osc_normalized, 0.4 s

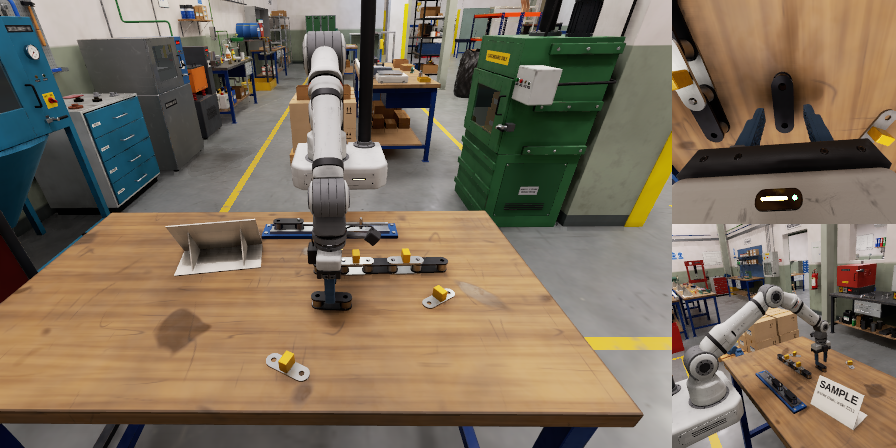R 706 18 53, -1 0 -100, 100 -5 -1, 52. Base. Camera 1267 33 551, -86 0 -51, 0 100 -1

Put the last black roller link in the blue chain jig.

[-0.007, 0.004, -0.046, 0.004, -0.012, -0.042, 0.17, 0.000, 0.000, 0.000]
